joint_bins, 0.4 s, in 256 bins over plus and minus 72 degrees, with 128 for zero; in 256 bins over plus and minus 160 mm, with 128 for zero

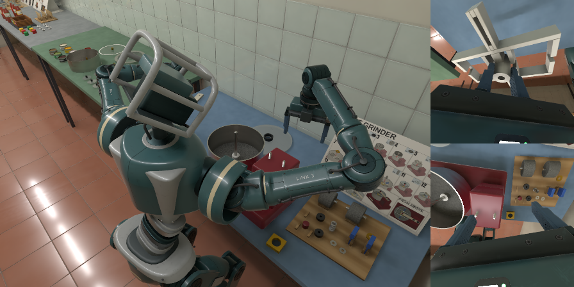R joints 125 57 -97 105 114 -106 40, 399 -269 348, -1 0 -100, 18 -98 0, 110. L joints 113 61 -117 93 96 -105 -11, 415 415 193, -30 26 -92, -65 -76 0, 31. Torso joints 327. Base. Camera -360 -504 952, 59 48 -65, 60 -80 -4

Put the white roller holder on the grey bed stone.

128 128 128 128 128 128 128 255 132 113 135 137 145 123 153 0 127 128 128 128
